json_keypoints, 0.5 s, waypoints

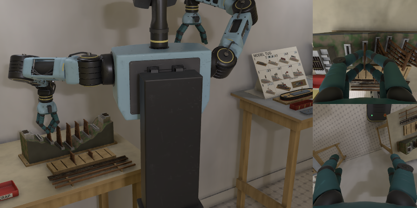R 508 -257 492, 0 0 -100, 0 100 0, 112, tips 19 -66 131, 19 66 131, -19 66 131, -19 -66 131. L 487 409 128, -1 1 -100, 33 -94 -1, 1, tips 19 8 131, 19 -9 131, -19 -10 131, -19 8 131. Base. Camera -1327 329 881, 92 -21 -34, -23 -97 0
{"right": {"points": [508.1, -257.5, 612.2, 507.8, -323.3, 492.2, 507.8, -191.6, 492.2], "thumb": [18.6, -65.8, 131.2], "index": [18.6, 65.7, 131.2], "middle": [-18.6, 65.7, 131.2], "ring": [-18.6, -65.7, 131.2]}, "left": {"points": [487.6, 407.5, 248.3, 490.2, 398.8, 128.2, 483.2, 418.5, 128.4], "thumb": [18.6, 7.9, 130.9], "index": [18.6, -9.2, 131.3], "middle": [-18.6, -9.5, 131.1], "ring": [-18.6, 8.0, 131.2]}, "base": [0.0, 0.0, 0.000]}

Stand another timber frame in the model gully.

{"right": {"points": [508.0, -257.6, 612.1, 507.9, -323.3, 492.1, 507.9, -191.6, 492.2]}, "left": {"points": [487.6, 407.6, 248.1, 492.7, 391.7, 127.9, 480.7, 425.7, 128.3], "thumb": [18.6, 16.3, 131.0], "index": [18.6, -16.6, 131.3], "middle": [-18.6, -16.3, 131.2], "ring": [-18.6, 16.4, 131.2]}, "base": [0.0, -0.1, 0.000]}
